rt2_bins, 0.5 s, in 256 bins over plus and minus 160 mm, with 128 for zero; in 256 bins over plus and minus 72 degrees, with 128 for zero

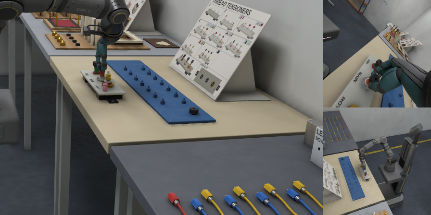R 426 2 70, 0 -1 -100, 9 100 -1, 17, tips 12 24 105, 22 53 106, 5 54 105. Base. Camera 34 -1536 470, 34 89 -31, 94 -33 8

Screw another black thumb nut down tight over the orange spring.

0 128 128 129 128 129 27 248 128 128 128 128 128 128 128 128 128 128 128 128
